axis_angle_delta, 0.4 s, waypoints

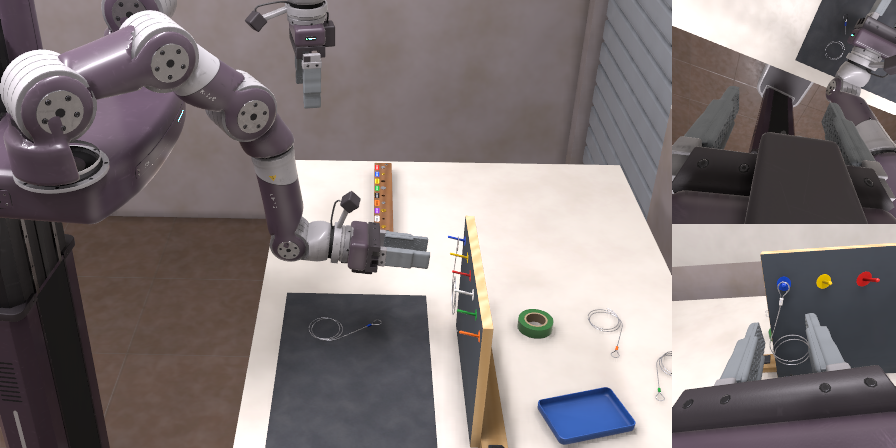R 558 52 172, 99 10 -11, 11 -99 13, 46. L 343 196 397, 0 0 -100, 30 -95 0, 94. Camera 593 -1222 1034, -12 84 -54, 99 14 0

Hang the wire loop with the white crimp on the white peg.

right position: 5.4 0.2 -0.4; rotation: 1.00 0.04 0.01 3.8
left position: -0.1 -0.1 0.1
